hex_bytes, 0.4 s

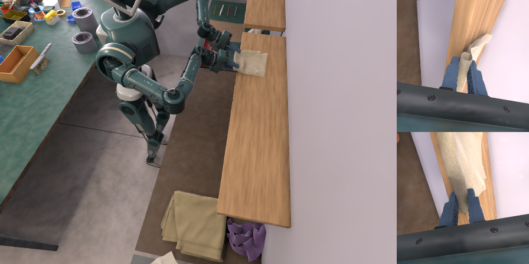R 187 766 860, 90 43 5, 43 -90 -8, 16. L 209 767 978, 85 43 -30, 43 -90 -8, 15. Base. Camera 1929, 0 85 53, 100 0 0

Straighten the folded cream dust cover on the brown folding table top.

7FD812805800800800E3D7FF8177F581A806808E46800800800
